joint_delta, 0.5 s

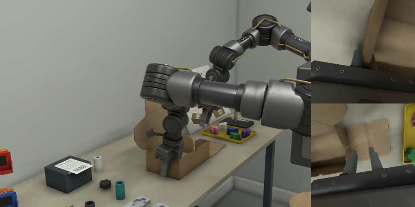R joints 114 17 -120 103 -61 1 -6, 574 -149 127, 27 0 -96, 0 -100 0, 29. L joints 98 16 -118 96 -60 -9 -11, 577 136 17, 24 -1 -97, 0 -100 1, 9. Torso joints 674. Base. Camera -123 1111 607, 58 -77 -27, -80 -60 -3

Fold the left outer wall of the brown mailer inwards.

R486646447507534481356471 L478578526522579504454496 B500500500
